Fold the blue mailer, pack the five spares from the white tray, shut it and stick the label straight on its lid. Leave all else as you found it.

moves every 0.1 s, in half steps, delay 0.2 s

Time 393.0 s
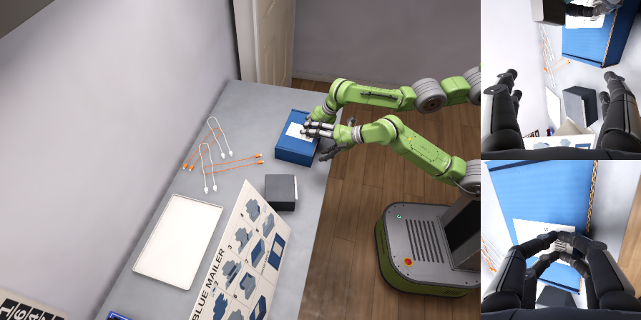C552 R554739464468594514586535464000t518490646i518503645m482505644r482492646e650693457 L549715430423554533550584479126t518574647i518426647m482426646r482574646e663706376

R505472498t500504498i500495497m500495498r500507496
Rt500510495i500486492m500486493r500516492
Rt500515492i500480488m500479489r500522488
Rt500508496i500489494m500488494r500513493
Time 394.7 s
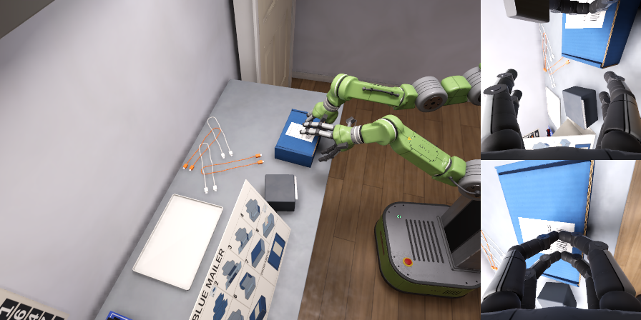C552 R555734464468594514587534464000t518491645i518504644m482506644r482493644e650692458 L549715430423554533550584479126t518574647i518426647m482426646r482574646e663706376

Rt500512494i500484491m500484491r500516492
Rt500515492i500480488m500480488r500520489
Rt500509496i500488494m500488494r500512494
Rt500501500i500498500m500499500r500502500
Rt500499501i500502501m500502501r500498501
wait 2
Rt500501499i500498499m500498499r500502499
Rt500508496i500489494m500488494r500512494
Rt500514493i500481489m500480489r500520489
Rt500513493m500482490r500518490
Rt500505497i500493496m500492496r500508496
Rt500498501i500502502m500502501r500498501
Rt500497501i500502501
Rm500502501
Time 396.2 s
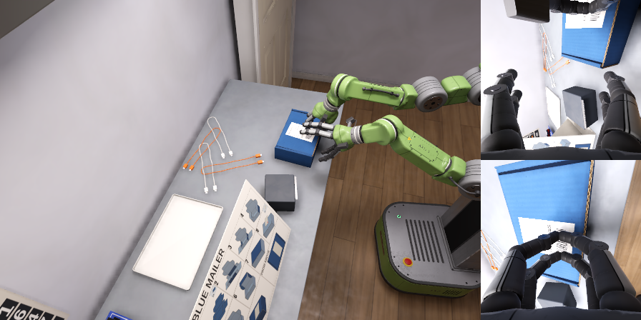C552 R555734464468594514587534464000t518491644i518504644m482506644r482494644e650692458 L549715430423554533550584479126t518574647i518426647m482426646r482574646e663706376

Rt500500499i500499500m500500499r500501500
Rt500508496i500489495m500490495r500511495
Rt500515493i500480489m500480489r500520489
Rm500481490
Rt500506498i500492496m500492497r500508496
Rt500499501i500501501m500502501r500499501
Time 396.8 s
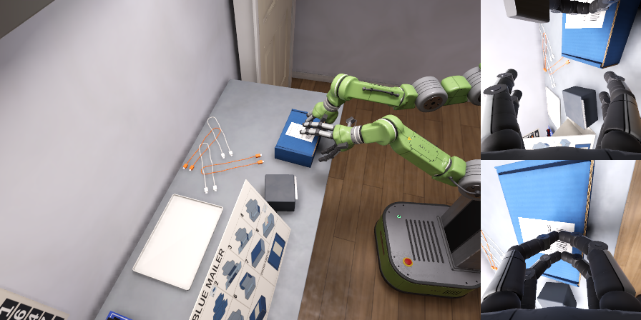C552 R555734464468594514587534464000t518492644i518503644m482505643r482495644e650692458 L549715430423554533550584479126t518574647i518426647m482426646r482574646e663706376

Rt500498501i500502501r500498501
hold
Rt500501499i500498499m500498499r500502499
Rt500508496i500489494m500489495r500511494
Rt500514493i500480488m500481490r500520489
Rt500512494i500483490m500483491r500517491
Rt500504498i500493497m500494497r500507497
Rt500498501i500502501m500502501r500498501
Rt500497501m500503501r500498501
hold
Rt500501499i500499499m500499499r500501499
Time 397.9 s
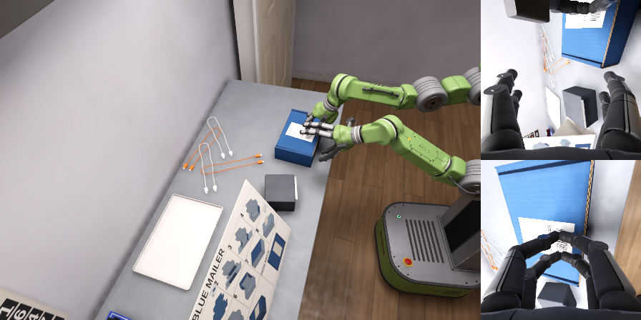C552 R555734464468594514587534464000t518491644i518504645m482507644r482493644e650692458 L549715430423554533550584479126t518574647i518426647m482426646r482574646e663706376

Rt500509496i500489494m500488494r500511494
Rt500515493i500480488m500480489r500520489
Rt500513494i500482490m500483491r500517491
Rt500505498i500493497m500493497r500507497
Rt500498501i500501501m500502501r500498501
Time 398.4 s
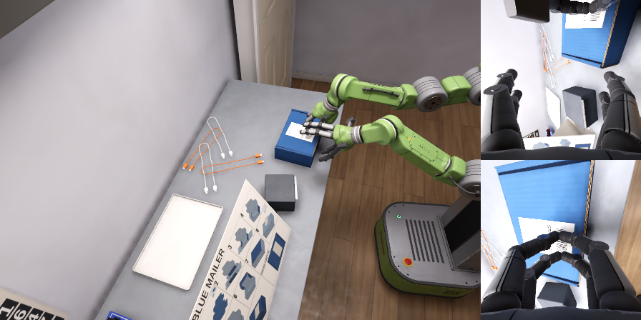C552 R555734464468594514587534464000t518491645i518504645m482507644r482493644e650692458 L549715430423554533550584479126t518574647i518426647m482426646r482574646e663706376

Ri500501501
hold
Rt500501500i500498500m500498500r500502500
Rt500508496i500489494m500489495r500511495
Rt500514492i500481488m500481489r500519489
hold
Rt500507497i500490495m500490495r500510495
Rt500499501i500500501m500501501r500499501
Rt500497501i500503502m500503502r500497502
Rm500503501
Ri500501500r500499500
Rt500506497i500492496m500492496r500508496
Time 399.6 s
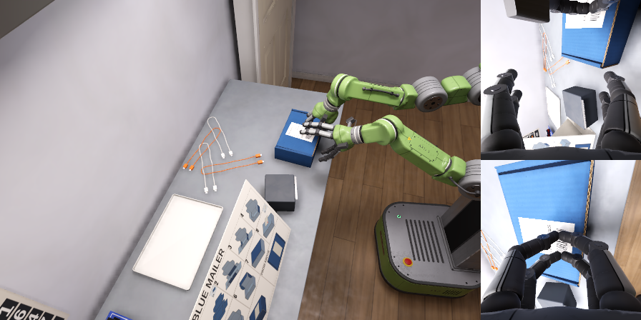C552 R555734464468594514587534464000t518490645i518505645m482507644r482492645e650692458 L549715430423554533550584479126t518574647i518426647m482426646r482574646e663706376

Rt500513494i500482490m500483491r500517491
Rt500515493i500480488m500480489r500520489
Rt500508497i500489494m500489495r500511495
Rt500500501i500499500m500500501r500500501
Rt500498501i500501501m500502501r500498501
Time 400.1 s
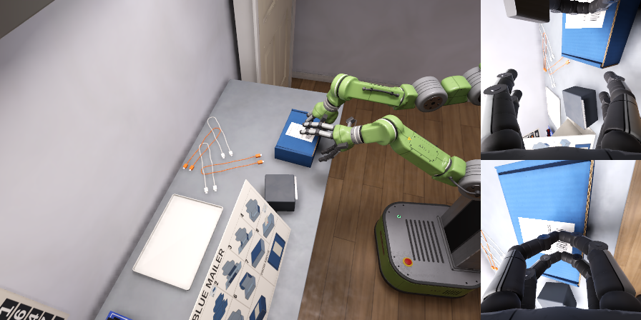C552 R555734464468594514587534464000t518490645i518504645m482507644r482493645e650692458 L549715430423554533550584479126t518574647i518426647m482426646r482574646e663706376

Ri500501501m500502501
hold
Rt500504498i500495498m500495498r500505498
Rt500510495i500486492m500486493r500514493
Rt500514493i500481488m500480489r500520489
Rt500510495i500486492m500486493r500514493
Rt500502500i500497499m500496499r500503499
Rt500498501i500502501m500502501r500498501
Ri500502501r500498501
hold
Rt500504498i500494497m500494497r500506497
Rt500511494i500484491m500484492r500516492
Rt500514493i500480488m500480489r500520489
Rt500508496i500488494m500488494r500512494
Rt500501500i500499500m500499500r500501500
Rt500498501i500502501m500502501r500498501
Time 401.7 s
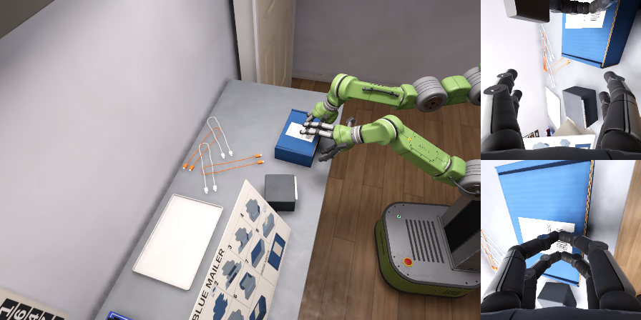C552 R555734464468594514587534464000t518490645i518505645m482507645r482493645e650692458 L549715430423554533550584479126t518574647i518426647m482426646r482574646e663706376

Ri500502501m500502501
hold
Rt500505497i500493496m500493496r500507496
Rt500512494i500483491m500483491r500516491
Rt500514493i500480488m500480489r500519489
Rt500507497i500489495m500489495r500511495
Rt500500501i500500501m500500501r500501501
Rt500498501i500502501m500503501r500498501
hold
Rm500501500
Rt500505498i500493497m500492497r500508497
Rt500512494i500483491m500483492r500517492
Rt500514493i500480489m500480490r500520490
Rt500508496i500488493m500488494r500512494
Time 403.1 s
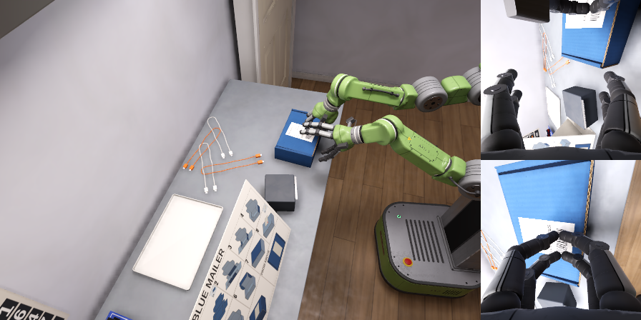C552 R555734464468594514587534464000t518491644i518504644m482506644r482494644e650692458 L549715430423554533550584479126t518574647i518426647m482426646r482574646e663706376

Rt500501500i500499500m500498500r500502500
Rt500498501i500502501m500502501r500498501
Ri500502501
R504478502t500496501i500505501m500504501r500496501 L508490490
R505446504t500486502i500517503m500515502r500485502 L516476478
R512430518501500503500t500477501i500528502m500525502r500475502 L520466467
R524438536500500504500t500478501i500527501m500525501r500475501 L521462465
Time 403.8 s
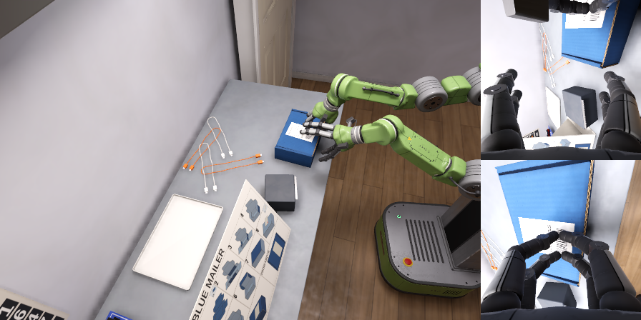C552 R555731464468594514587534464002t518488645i518507645m482509645r482491645e650690458 L550714429423554533550584479126t518574647i518426647m482426646r482574646e664706375

R534452553502500505500r500484500 L521462465
R536458565502500505500t500495500i500508500m500507500 L522462468
R537462567502500505500i500502500m500502500r500498500 L516474477
R537462567504500506500t500501500i500499500 L507488488
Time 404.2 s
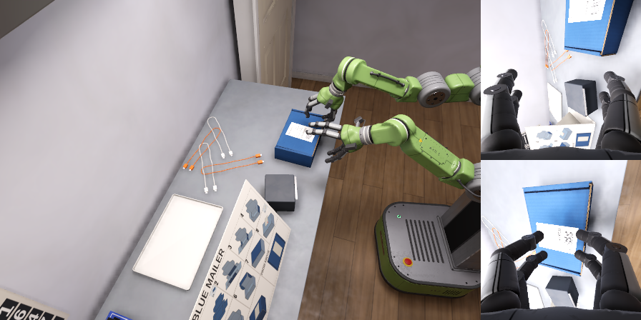C552 R560719473465593515585538464053t518465647i518534647m482534647r482466647e655689462 L554707421423554533550584479126t518574647i518426647m482426646r482574646e667705372

R537462567504500506500m500499500r500501500
R538462566504502506500
R529472549t500501500
R515486521
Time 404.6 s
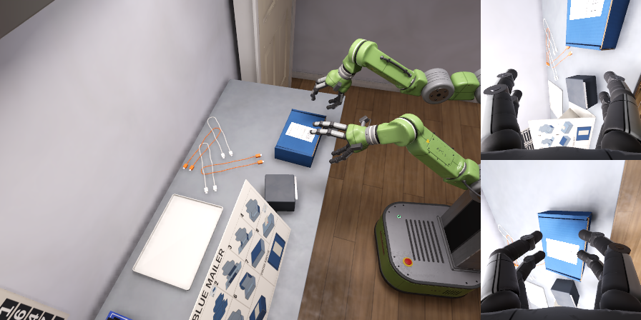C552 R567711488460590516583543465053t518465647i518535647m482534647r482465647e661690467 L555704419423554533550584479126t518574647i518426647m482426646r482574646e667705371

R503496503500500500500t500501500i500499499m500499500r500501500
Rt500501500
R501498498
hold
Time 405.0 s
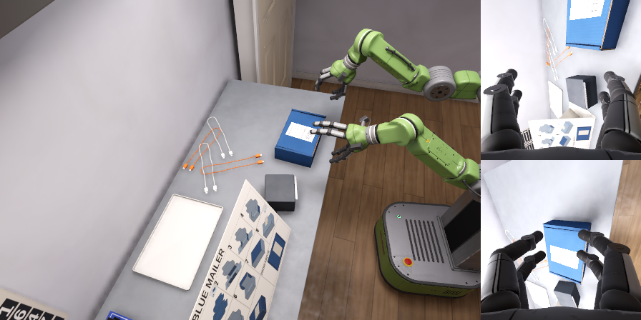C552 R570708492459590517583544465051t518466647i518534647m482534647r482466647e661689468 L555704419423554533550584479126t518574647i518426647m482426646r482574646e667705371

hold
hold
hold
hold
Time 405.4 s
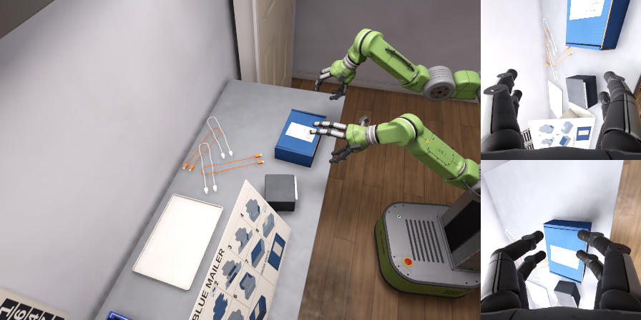C552 R570708492460590517583544465050t518467647i518533646m482533647r482467647e661689468 L555704419423554533550584479126t518574647i518426647m482426646r482574646e667705371

hold
hold
hold
hold
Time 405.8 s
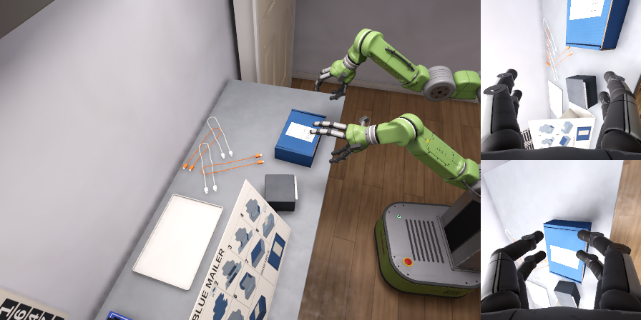C552 R570708492460590517583544465050t518467647i518533646m482533647r482467647e661689468 L555704419423554533550584479126t518574647i518426647m482426646r482574646e667705371

done
